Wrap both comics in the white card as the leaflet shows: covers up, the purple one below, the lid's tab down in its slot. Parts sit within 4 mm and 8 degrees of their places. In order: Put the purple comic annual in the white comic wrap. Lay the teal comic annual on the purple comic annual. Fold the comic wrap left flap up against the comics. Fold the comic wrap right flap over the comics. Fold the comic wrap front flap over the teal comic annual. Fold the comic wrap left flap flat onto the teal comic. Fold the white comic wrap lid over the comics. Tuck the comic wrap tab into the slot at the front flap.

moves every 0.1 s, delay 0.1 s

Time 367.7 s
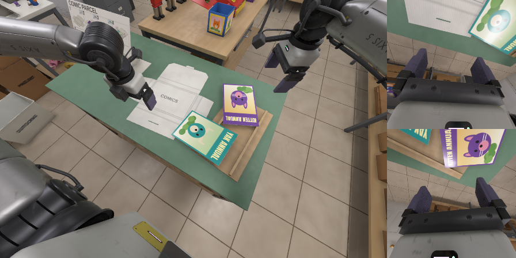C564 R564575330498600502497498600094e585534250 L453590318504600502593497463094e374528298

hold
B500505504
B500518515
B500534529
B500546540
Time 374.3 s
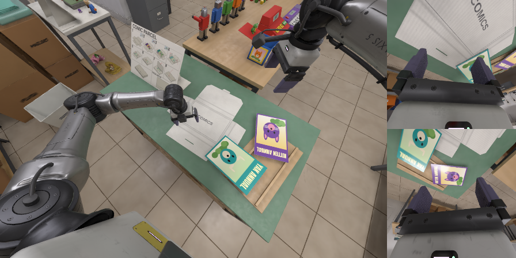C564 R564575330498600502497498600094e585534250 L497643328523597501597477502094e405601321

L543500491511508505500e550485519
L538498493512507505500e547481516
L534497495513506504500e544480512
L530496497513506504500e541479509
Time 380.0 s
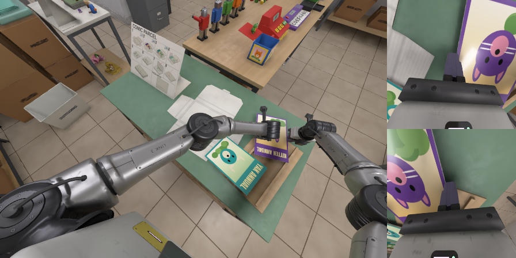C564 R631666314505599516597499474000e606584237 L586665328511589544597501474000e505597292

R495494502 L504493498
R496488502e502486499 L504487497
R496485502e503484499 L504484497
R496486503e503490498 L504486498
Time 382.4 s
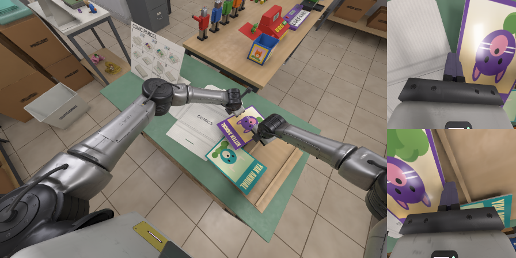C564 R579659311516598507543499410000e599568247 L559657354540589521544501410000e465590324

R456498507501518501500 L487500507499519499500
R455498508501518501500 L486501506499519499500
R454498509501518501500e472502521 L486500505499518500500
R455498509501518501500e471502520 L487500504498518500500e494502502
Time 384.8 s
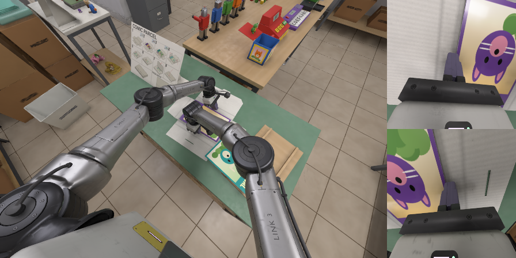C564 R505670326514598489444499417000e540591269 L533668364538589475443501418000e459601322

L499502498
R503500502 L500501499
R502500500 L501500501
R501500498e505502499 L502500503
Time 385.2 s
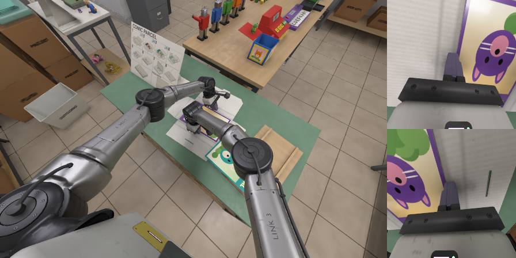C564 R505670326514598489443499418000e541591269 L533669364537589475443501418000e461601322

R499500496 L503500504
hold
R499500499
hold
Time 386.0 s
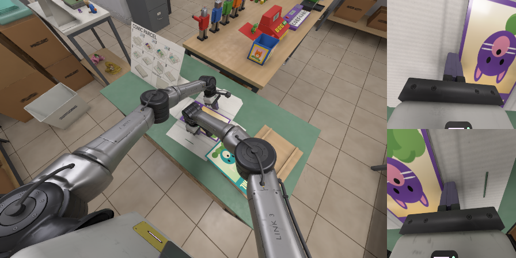C564 R505668323515598490444500417000e545589269 L535666366537589475444500417000e463599322

R520482480498484497500 L496483500501484502500
R524485477498481497500 L493486496500482502500
R525487478498481497500 L493489494500481502500
R527489480498481496500 L493490494501481502500
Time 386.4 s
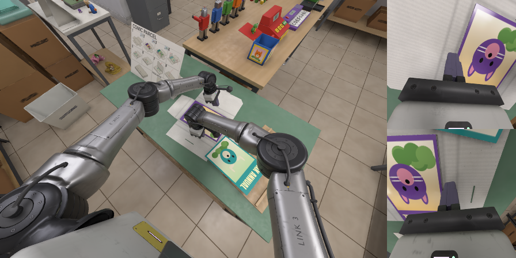C564 R513660315520598493464500407000e560580268 L533660365539591484464500407000e450595327

R527491481499481496500 L492492494501481503500
R527495482499481497500 L490495493500481503500
R528497484499481497500 L490498491500480502500
R528498486499481497500 L489499490500480502500
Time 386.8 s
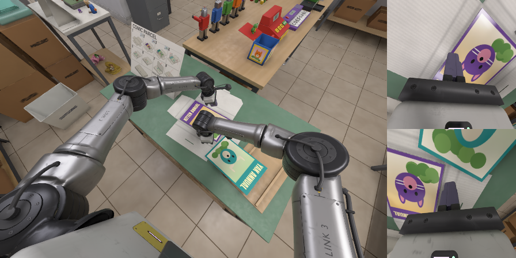C564 R524657307526596498492500400000e571573264 L529656363538592497492500400000e440590329

R527499487500481497500 L489500489499481503500
R527500488500481498500 L489500487499481503500
R527499490500481498500 L489500485499481503500
R526499492500481498500e520488489 L489500484499481502500
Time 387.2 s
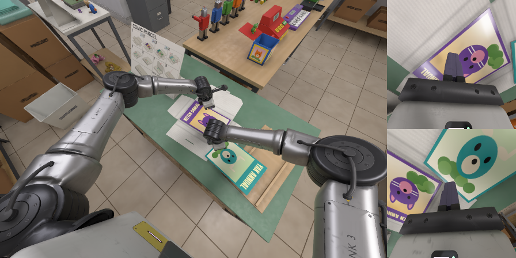C564 R536657302529595506520500402000e581569259 L524656357534594507520500402000e434587330

R525499493500481498500e519487488 L489500483499481502500e494497501
R525500494500481499500e519489487 L489500481499480503500e493496501
R525500495501481499500 L489501479499480503500e493497501
R524499497501481499500e520495485 L490500478498481502500
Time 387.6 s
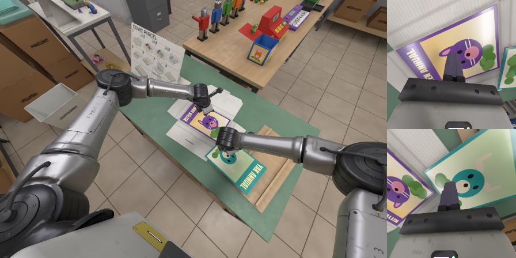C564 R547657299528595515548500412000e590564254 L520656349527595515547500412000e430586330

R523499498500481500500e524503481 L490500477498481502500
R521500499500481500500e524504480 L491501475498481502500
R521500500500481500500e520501482 L493501473498481502500
R519499502500480500500e521504480 L494500472498480502500
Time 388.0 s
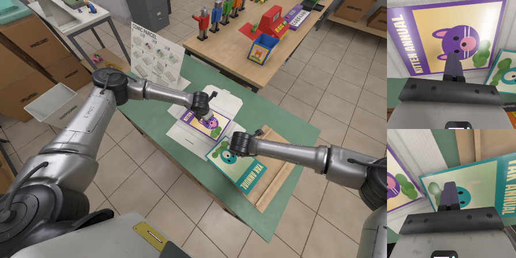C564 R556656298523594523571500429000e599564246 L515657339520596519570500429000e429586330

R518500503499481500500e519506481 L495500472498480502500e503502500
R517501502499481501500e514501485 L495501470497481502500e505508499
R515500503499481501500e514503485 L496501469497481502500
R514500504499481501500e514506485 L498500468497481501500
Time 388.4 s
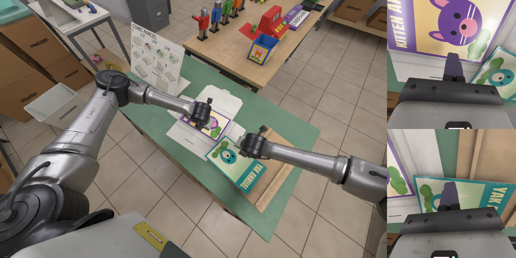C564 R564656299515595528588500452000e606566239 L513657327512597521588500452000e431589329

R513501504498481501500e510503489 L500500468498481501500
R511500504498481501500 L501501467497481501500
R509499504497481500500 L502500467497480501500
R508500505497481500500 L504501466497480501500
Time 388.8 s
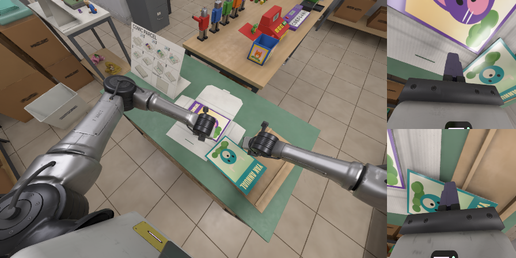C564 R569657301506596528598500479000e609567235 L513657313505598519598499479000e436594328

R506500504497481500500 L505501466497481500500
R505501503497481500500 L507500465497481500500
R504501503496481500500 L508501466497481500500
R502501503496480500500 L511501466498481500500
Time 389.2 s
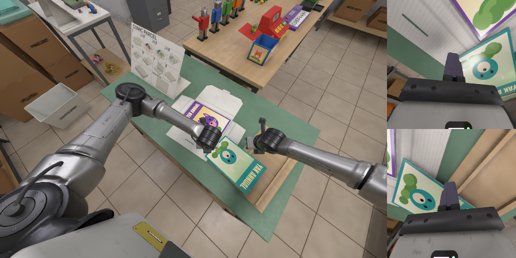C564 R572657303499597524600500507000e609566235 L516657298499599516600500508000e444601325

R501500502496480499500 L512500466498481500500
R500500501496481499500 L513500466497481500500
R499501500496481499500 L514501467497481499500e525515488
R499502499496481498500 L516502468498482499500
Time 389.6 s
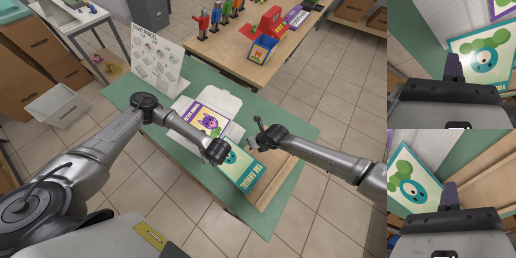C564 R572657303494598516594500535000e608567236 L521658283496599511593500536000e455608320

R499503497496481498500 L518502468498482499500
R499505496496482497500e496501506 L520505468497481498500
R499509495496483497500e494500508 L520509470498482498500
R498511495497485498500e495505506 L517511477499486499500
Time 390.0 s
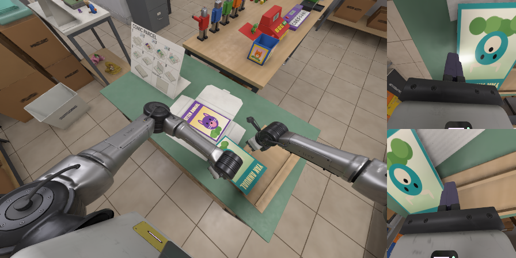C564 R572659302494599509580500560000e606567239 L529659270495600507580500560000e466616312

R499511496498489498500 L512511484499490499500e509521481
R500507497499495499500 L506507492499494499500e501517487
Le499507494
hold
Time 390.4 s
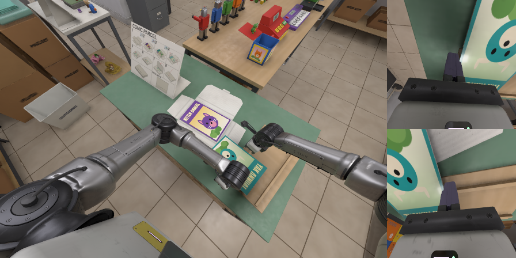C564 R571662300495600505572500570000e606569239 L533662264495600505571500570000e468621307

hold
R497506502 L498506504
R493512504 L496511507
R490512503 L497511509
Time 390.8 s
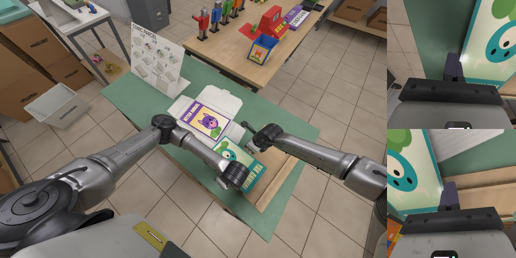C564 R571664301495600505572500569000e604571241 L533664265496600505572500570000e466622307

R491508500 L501508509
R494504496 L505504507
R495501494 L506501505
R496500496 L504499503
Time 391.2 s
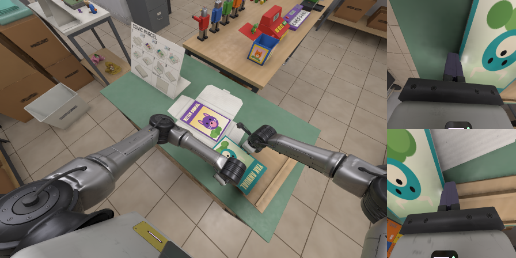C564 R568667301495600505572500569000e603572242 L533667268495600505572500570000e466622308

R496499497 L503498504501500500500
R496493497501499503500 L503492503503499502500
R496486497503500505500 L503485503505499503500
R497483497504500506500 L504481503506499503500
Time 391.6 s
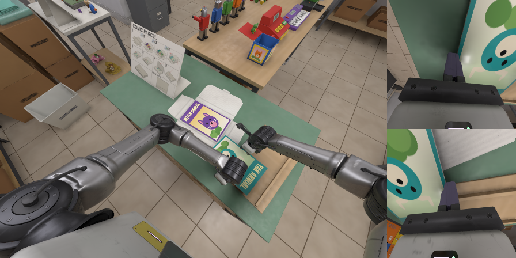C564 R567665301494599508571499570000e605570240 L533665268492599506572501569000e468621308

R497484497504500506500 L504483503506500503500
R496490497 L503489504
L502495503502499500500
hold
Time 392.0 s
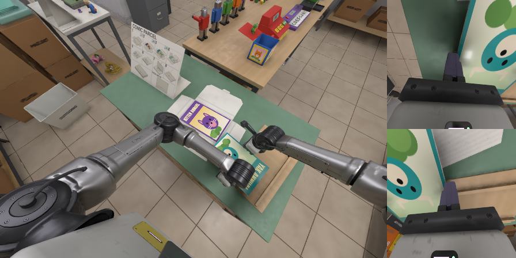C564 R568659301489599513572498570000e608568237 L534660268488599511572501569000e471618308

hold
hold
R497501498499504501500 L500499508501503499500
R498500499499508501500 L496498514501507499500
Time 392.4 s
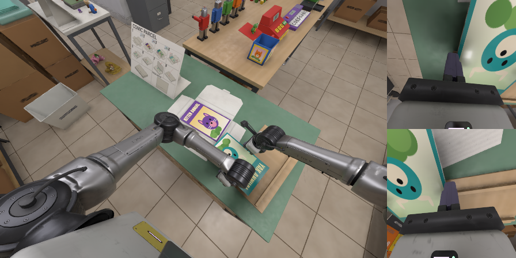C564 R567659301489598513572499569000e608568237 L533660268487599512572501569000e471618308

R498499500499512502500 L492497521501512499500
R498499500499515502500 L490497526501515498500
R498499500499518501500 L489497529501517498500
R496499500499519501500e497496504 L490497530501518499500
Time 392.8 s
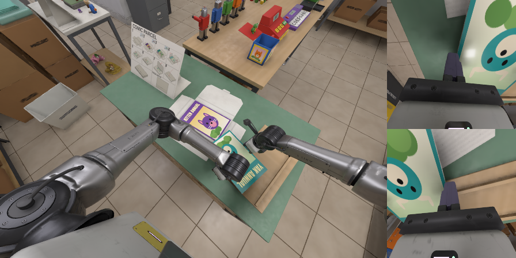C564 R568659302491598516584499554000e608568237 L529659276490599513584501554000e463614315

R495498500499518501500e496494505 L491497531501518499500
R495498500499518501500 L492496531501518498500
R494499499499518502500 L493497531501518498500
R492499499499519502500 L493497530501518499500
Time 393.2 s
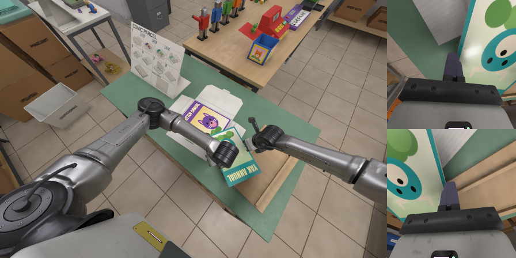C564 R569658302496598517595498530000e607566238 L524658288494599515596501529000e453607321

R491499498499519501500 L495498529501518499500
R491499499499518501500 L496497529501518498500
R490500499500518502500 L497498529501518498500e483483509
R488500499500518502500 L498498529501518498500
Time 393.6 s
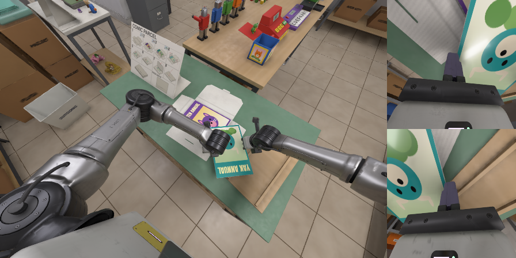C564 R567658302501598518600499503000e606566239 L520658300498599516600501503000e445601325

R488500499499518501500 L499498529501518498500
R487499499499519501500 L500498528500519498500
R485499500500519501500e492501509 L501498527500519499500
R485499500500518502500e492501509 L502498527500518499500
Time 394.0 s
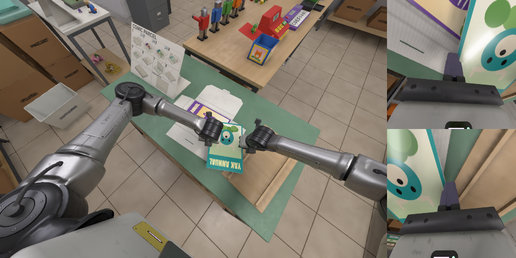C564 R564658301506598517597499476000e603566242 L518659313503599516597501476000e439596327

R484499501500518502500e492502509 L503499525500518498500
R483499501500519502500e491501509 L504499525500519498500
R482499502501519501500e491503510 L504498524500519498500
R482498503501518501500e490503510 L505498523500519498500
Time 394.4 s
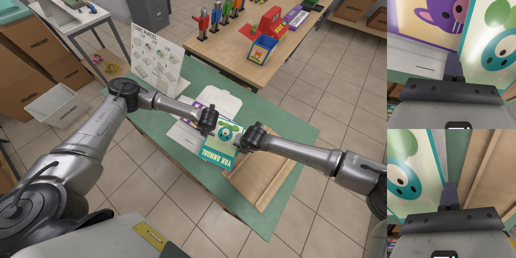C564 R559658301510598515587499451000e600567245 L518658324507599515587501451000e436592329

R481498504501518501500 L506498522500518498500
R481499504500518502500 L507499521500518498500
R480499504500519502500 L507499520499519498500
R479498505501519501500 L508499519499519499500
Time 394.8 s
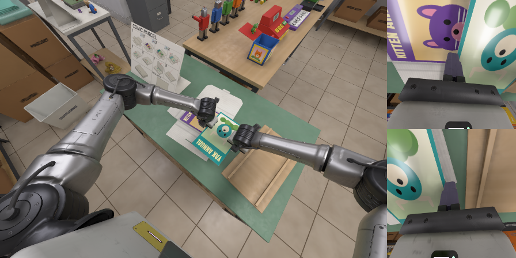C564 R552658301513598512571499430000e596569249 L519658335511599512571501430000e435590329

R478498506501518501500 L508499518500519499500
R478498507501518501500 L509499517500519499500
R478498509501519501500 L509499516499519499500
R478499510501519501500 L509499515499518499500
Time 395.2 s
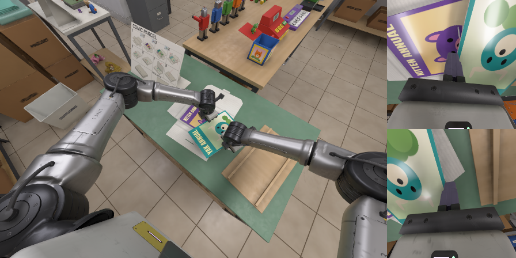C564 R544658303516598508550499413000e589571254 L521658344514599509549501413000e437589330

R478499510501519501500e482503512 L509500514499518499500
R477498511502519501500 L510500512499519499500e511498500
R477498512502519501500 L509500511499519499500
R477499513501518501500 L509501511499519499500
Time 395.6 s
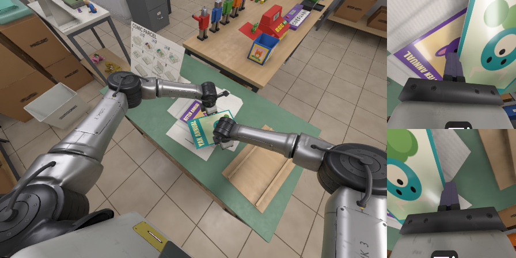C564 R535658306517598503524499403000e581573259 L524658351516599505524501403000e441588330

R478502514501518501500 L509504509498518499500
R477503515502519500500 L509504508498518499500
R477503516502519500500 L509505507499519499500
R478503517502519500500 L508506506499519500500
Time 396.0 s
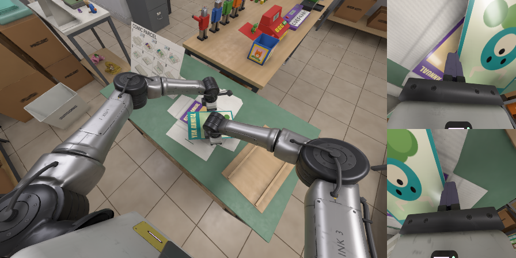C564 R526660310518598498498499400000e571578264 L527659357517599500497501400000e447590328

R479505518501519500500 L508508505499519500500
R479505519501519500500 L507508504499518500500
R479506521502519500500 L506508504499518500500
R480506522502519500500 L505509503498518500500
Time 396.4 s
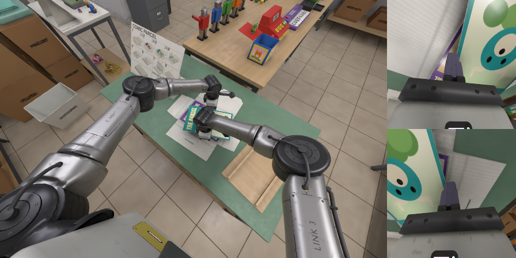C564 R516662316517598493471498404000e559583267 L530662361516599496471501404000e454592327

R482506521502519500500 L505509502498518500500
R484506520502517500500 L504509500499517501500
R489504517502513499500 L503507499499513501500
R494502513502509499500 L501505498499508501500
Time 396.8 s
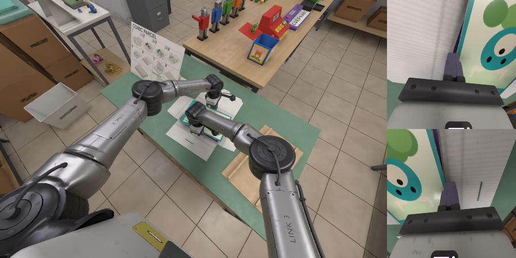C564 R507666323514598489449498414000e546589269 L532665364515599492448501415000e460595324

hold
hold
R504499504 L499501497
hold
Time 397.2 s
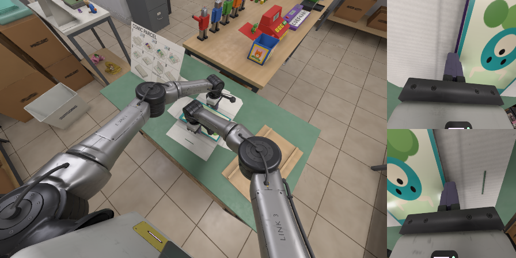C564 R506666325514598489444499417000e544590269 L532666364514599492444501417000e461595324

L499502497
R504502505501502499500 L500505497498501501500
R504506505 L500508497498502501500
R504506504502502499500 L500508497
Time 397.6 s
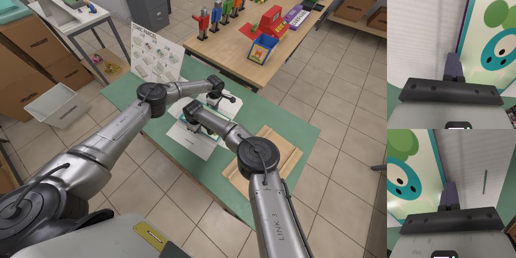C564 R505667325514598489443498418000e542591268 L533667364514599491443501418000e463596323

R504504504 L499507497
R505502504
R504501503 L499502497
R503500501 L500501499
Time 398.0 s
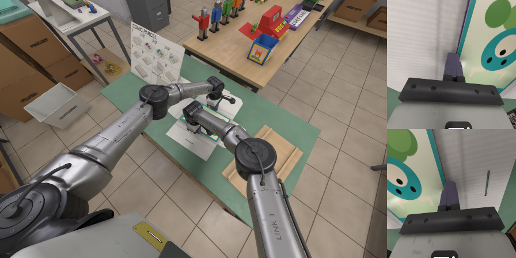C564 R506669325514598489443499418000e542592268 L533668364514599491442501418000e464597322

R501500499 L501501501
R500500497 L502500502
R498500496500500500500 L503500503500500500500
L503500502
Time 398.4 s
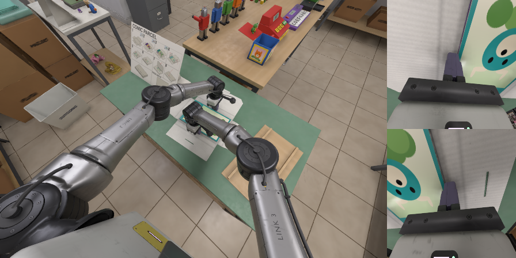C564 R505669324514598490442500418000e543591268 L534669365514599490442500418000e467597321

hold
hold
R499493497 L500493503500499500500
R499488495500498501500 L500488505500497500500
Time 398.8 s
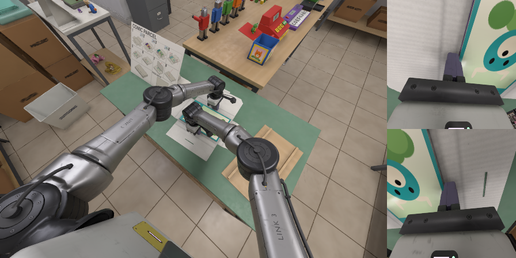C564 R505668324514598490443500418000e544590269 L534668365514599490443500418000e467597321

R503489495499491502500 L497489508501491501500
R508495493499485502500 L492495508501485501500
R511498489498483503500 L487498510502483501500
R514498488498482503500 L484498511502482501500
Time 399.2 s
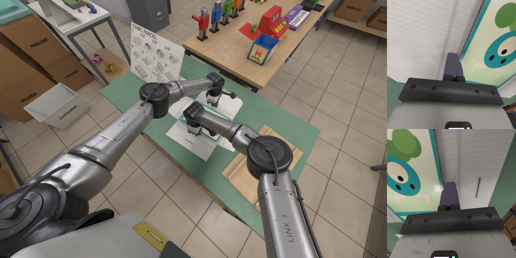C564 R508665320513599491459497409000e552587268 L531665369514599495459501409000e463594323

R513498491499482503500 L486497511502482500500
R511499492499482503500 L489498510501481499500
R509500492499482503500 L489499509501481499500
R509499492499482503500 L489499509502482498500
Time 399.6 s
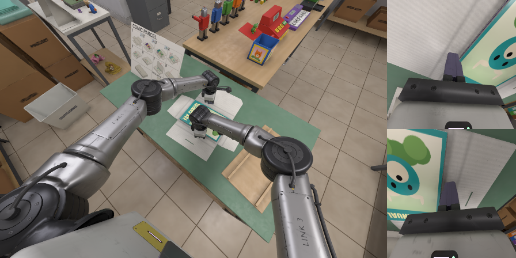C564 R513664316511599493485495401000e560585266 L525664373515599501486503401000e456593326

R510499492499482502500 L488498509502482498500
R511499492500482502500 L487498510501482498500
R512499491500481503500 L486498511501482498500
R512499490499481503500 L486498511502482498500
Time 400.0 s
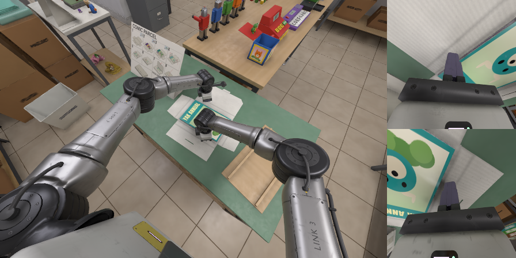C564 R517664313509600495513494401000e568584264 L520663378517598508513505401000e450592327

R512499490499482502500 L486498511502481498500
R511499490499482502500 L486498511501481498500
R512498491499482503500 L486498511501482498500
R512499491499482503500 L487499510501482499500
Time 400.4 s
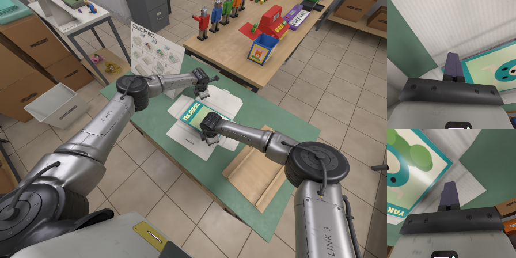C564 R522663309506600496539494408000e575582261 L514662382517597514540507408000e445591328

R511500491500482503500 L487499510502482499500
R509500492500482502500e511496495 L488499509502482498500
R509500493499482502500e510495495 L488500508502482498500
R508501493499482503500e511497494 L488501509501481498500
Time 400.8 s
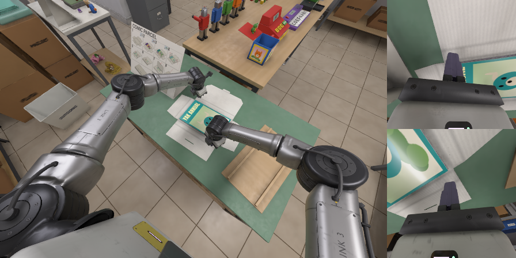C564 R526663305503600497563495422000e580581259 L508662386514597521563508423000e441591329

R512506490500482503500 L486505511501482497500
R515510487500483502500 L483509512502483497500
R513510489500486501500 L485510510502486497500
R507508494500490501500 L491508506501491497500
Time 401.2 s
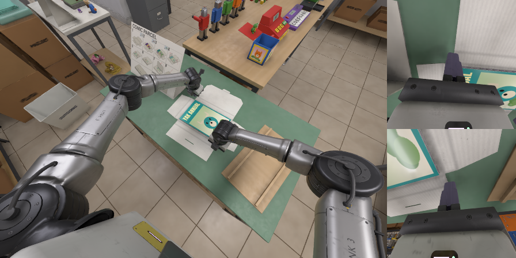C564 R532666301501600497580497440000e586582255 L502665391513596527580506441000e438592329

R503504498 L496504504501495499500
L499501501
R500500500500500500500 L501500499500500500500
hold
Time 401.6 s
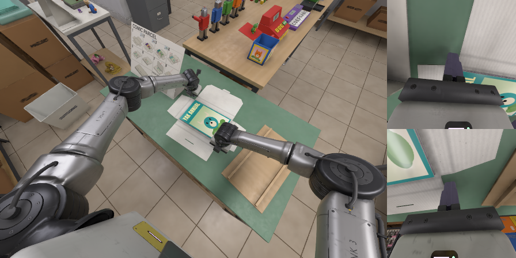C564 R533667300501600497583498444000e587582255 L501666392513595528583505445000e438593329

R500501500
R500503500 L500502500
R500505500 L500505500
R500505499 L500506500
R500505500 L500506500
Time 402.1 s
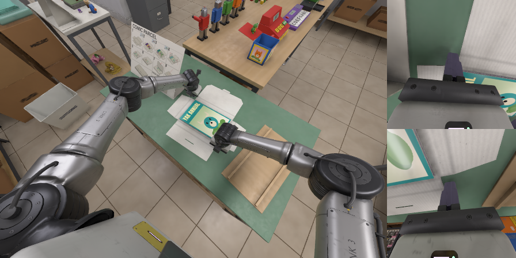C564 R533669300501600497583498444000e586583255 L501667392513595528583505444000e439594328

R500506500 L500506500
R500506500 L500506500
R500506500 L500506500
R500506500 L501506500
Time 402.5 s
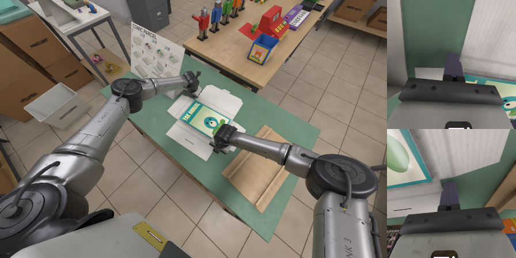C564 R533671300501600497582498443000e586585255 L501670392513595528583505444000e440595328

R500500500 L500500500
L501500500
hold
hold
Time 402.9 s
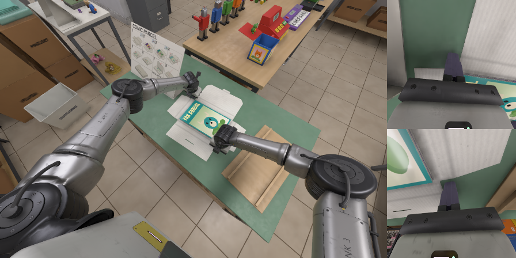C564 R533671300501600497582498443000e586585255 L501670392512595528583505444000e440595328

hold
L500500500
hold
R499500502 L500500497
R499500505 L501500493
R496500500 L501500489500501500500
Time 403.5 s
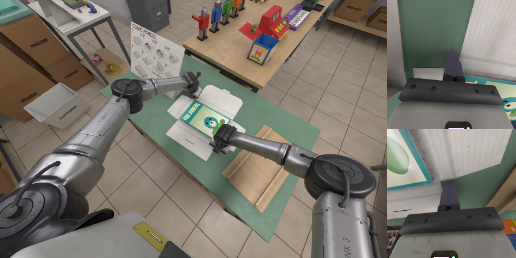C564 R532671301501600497583498444000e585585255 L502670390513595528583505444000e439595328

R494500491500501500500 L500500488500502500500
R488501483500503500500 L496501485500503500500
R481501479500504500500 L492501482501504501500
R473500475500504500500 L485501478501504502500
